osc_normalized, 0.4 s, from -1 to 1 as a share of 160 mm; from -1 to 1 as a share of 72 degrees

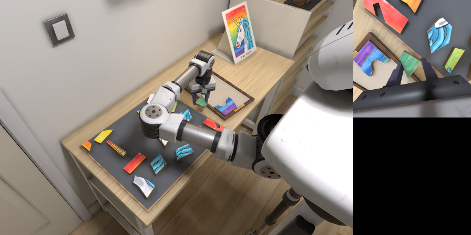R 650 -212 64, 0 0 -100, 57 82 0, 47. Base. Camera 188 458 842, 45 -49 -74, -74 -67 0

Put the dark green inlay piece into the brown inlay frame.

[-0.071, -0.355, -0.089, 0.002, -0.001, -0.198, 0.32, 0.000, 0.000, 0.000]
